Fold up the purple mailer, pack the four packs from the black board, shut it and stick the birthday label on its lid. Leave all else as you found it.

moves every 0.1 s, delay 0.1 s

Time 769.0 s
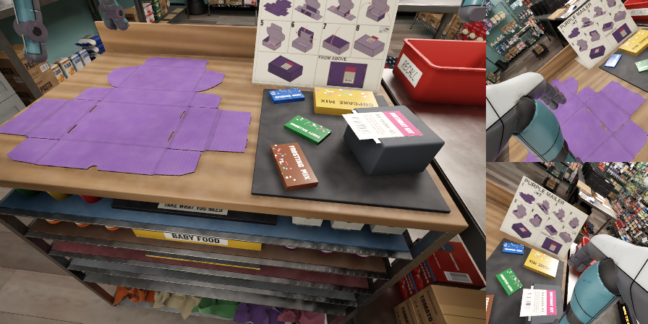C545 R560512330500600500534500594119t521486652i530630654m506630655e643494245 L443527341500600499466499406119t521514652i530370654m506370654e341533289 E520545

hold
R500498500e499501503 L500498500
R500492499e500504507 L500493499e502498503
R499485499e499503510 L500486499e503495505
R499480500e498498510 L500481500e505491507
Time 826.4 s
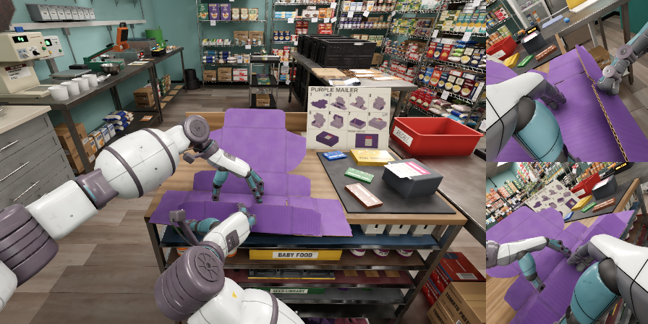C532 R484613366460547579590505542119t522486652i533631653m505628654e563652267 L494624397506599489400505493117t522508653i530370654m506373655e401583316 E500531

R499501496i498499501m501503501 Lt500503498
R498497480 Lm500510502
R497499471m501504500e501506488 Lt500501499
R497504468i499499500e503507486 Lt501499501m500509502
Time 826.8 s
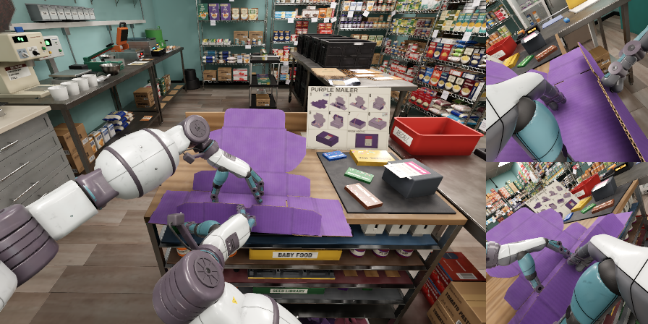C532 R483612359460547579590505543119t522486652i531630653m506631655e563653264 L494624397506599489400505493118t522510651i530370654m506373655e401583316 E500531

R497512470m500500499e505508481
R497518472i499500500m499499500e506509478 Lm499508502
R497516481e505506483
Lm499507503
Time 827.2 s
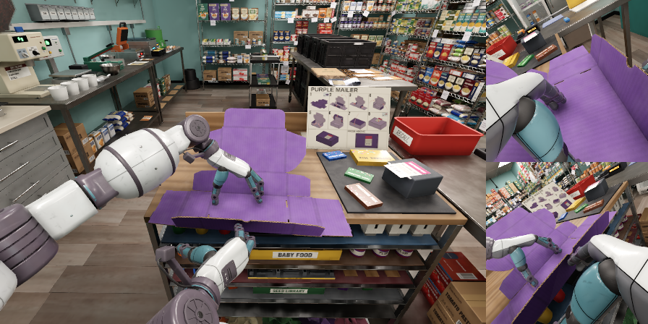C532 R482616346460546579590505543119t522486652i530630653m506631654e565656256 L494624397505599489400504493117t522509653i530370654m506372655e401583316 E500531

hold
Lm499507502
R500502502 Lm499507502
Lt501500500m499506502
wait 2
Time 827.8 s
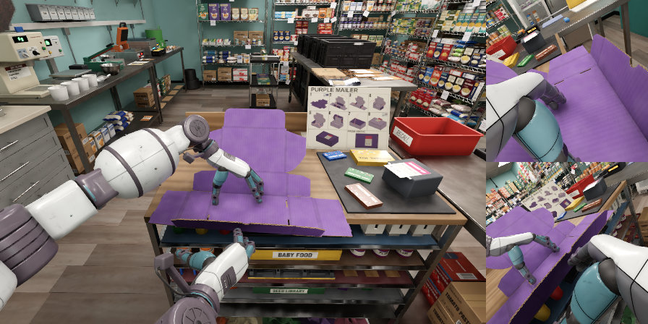C532 R482617346460547579590505543119t522486652i530630654m506631654e565656256 L494624397505599489400505493116t522507653i530370654m506371655e401583316 E500531

Lt501499500m499505502
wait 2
Lt501499501m499505502
Lt501498501m499504502
hold
Lt501501499m499504501
hold
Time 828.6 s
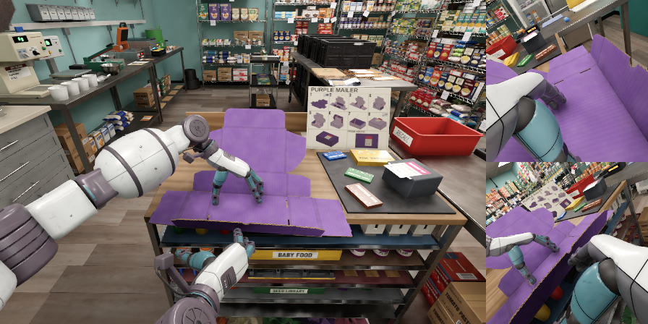C532 R482617346460547579590505543119t522486652i530630654m506631654e565656256 L494624397505599489400504493116t522507653i530370654m506371655e401583316 E500531

Lt501500500m499504501
Lt501499501
Lm498503502
Lt501500500
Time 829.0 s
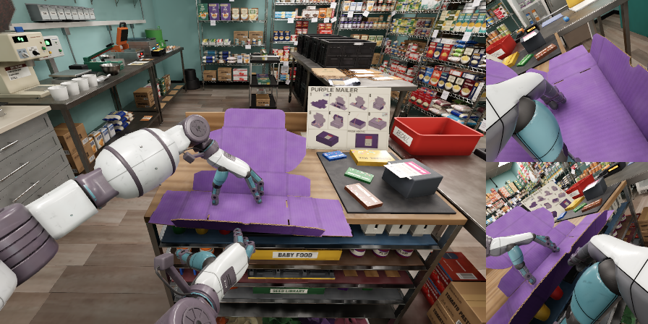C532 R482617346460547579590505543119t522486652i530630654m506631654e565656256 L494624397505599489400504493116t522507653i530370654m506371654e401583316 E500531

L497517500497499504500t501501499
hold
Lt502499501
L498517501t502499501m499503503
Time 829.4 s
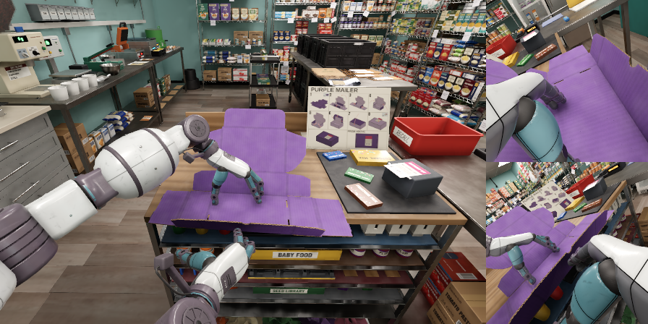C532 R482617346460547579590505543119t522486652i530630654m506631654e565656256 L494624397505599489400504493117t522507652i530370654m506370654e401583316 E500531

Lt502500501
Lt502501500
Lt502502499m498502502
hold
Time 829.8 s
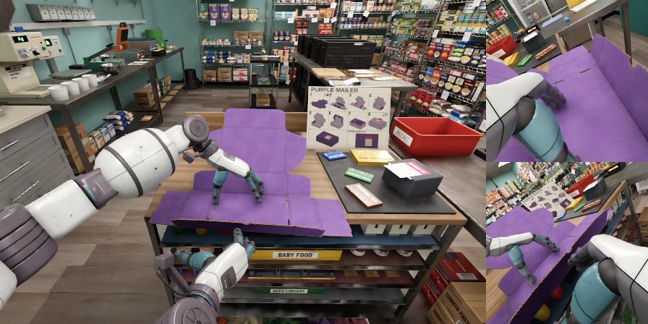C532 R482617346460547579590505543119t522486652i530630654m506631654e565656256 L494624397505599489400504493116t522507653i530370654m506370655e401583316 E500531

hold
Lm498502501
hold
hold
hold
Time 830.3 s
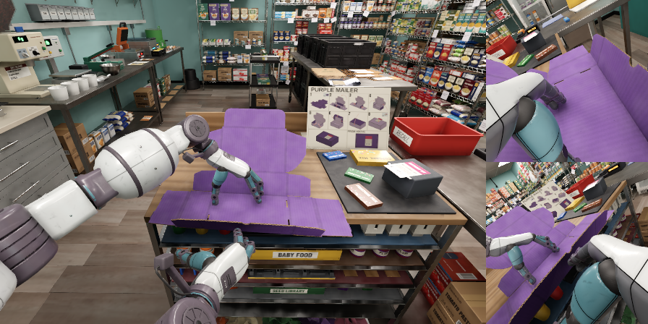C532 R482617346460547579590505543119t522486652i530630654m506631654e565656256 L494624397505599489400504493116t522507653i530370654m506370655e401583316 E500531

Lt501501500m498501502
hold
hold
Lm497501501
hold
Lm497500501
hold
hold
Lt502501500
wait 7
Lm498500502
hold
Lm498499502
Lm498499501
hold
hold
hold
hold
Lt502502499
hold
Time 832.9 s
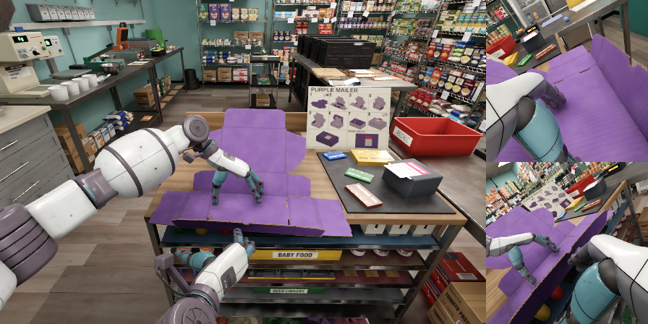C532 R482617346460547579590505543119t522486652i530630654m506631654e565656256 L494624397505599489400504493116t522507653i530370654m506370654e401583316 E500531

Lt503501500
Lt503500501
Lt503501500
Lm497499501
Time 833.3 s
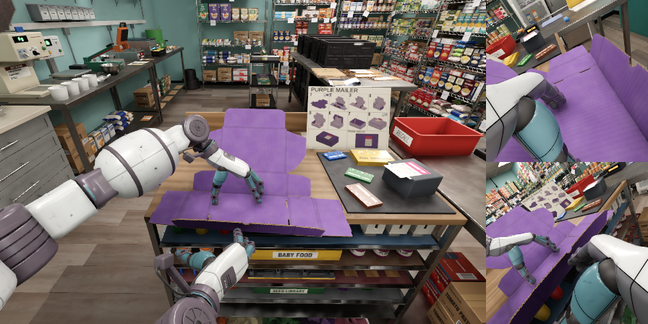C532 R482617346460547579590505543119t522486652i530630654m506631654e565656256 L494624397505599489400504493116t522507653i530370654m506370654e401583316 E500531

hold
Lt502500500
hold
hold
hold
hold
hold
Lt503501500
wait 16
Lt504501500
hold
hold
hold
hold
hold
hold
hold
hold
hold
hold
hold
hold
hold
hold
Lm497500501
hold
hold
hold
hold
hold
hold
hold
Lm498500502
hold
hold
R500480495495501502500 L499503500
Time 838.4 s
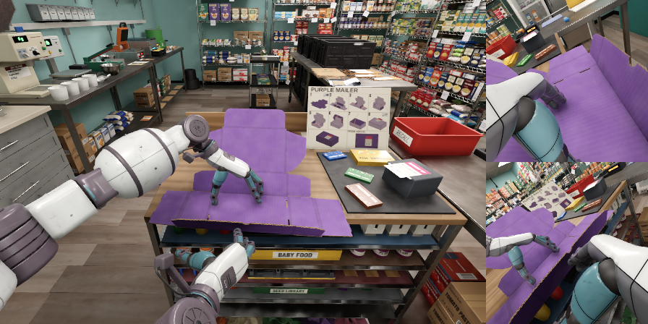C532 R482617346460547579590505543119t522486652i530630654m506631654e565656256 L494624397505599489400504493118t524508652i530370654m506370655e401583316 E500531

R502459491491502504500e464495519 L499490499496498505500
R511457501489498506500e473490525 L500486496495492505500t498503501m498500501
R524465516488493506500e491489524 L501486492494486503500t496504500m501500499e489489498
R534472524489489506500e504489521 L501490490494484502500t496504500
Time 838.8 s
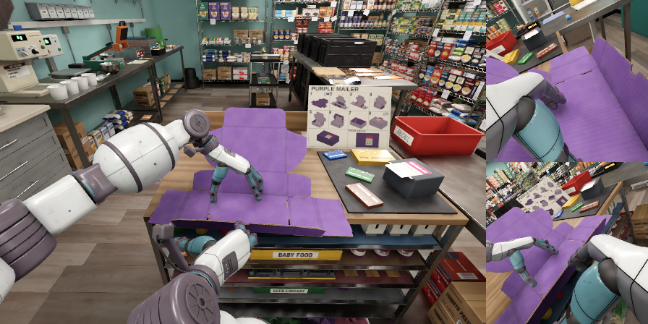C532 R485602345455553572589517543119t522486652i529630654m506631654e555653263 L494620394502599484401500485119t524510653i530370654m504369656e399579315 E500531

R538476527490488506500e511490519 L501491490494484502500t498503499m502500499
R542483527492486505500e531488519 L502493490493483501500
R545487526494485505500e561482520 L502492491494483501500
R550492522496484506500e572483510 L503492491494484501500
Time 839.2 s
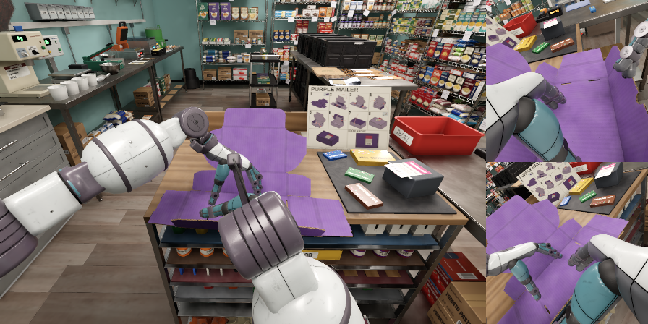C532 R501593355438558553576531557119t522486652i529630654m506631654e569647273 L494615390505597475408495461119t522514652i530370654m506370655e393577313 E500531

R554495519497484506500e561489495 L505491490494484501500
R555500518498484506500e548495485 L504492490494484501500
R553501519499484506500e541496483 L503490492494484501500
R552506521500485505500e535497482 L503492491494484501500
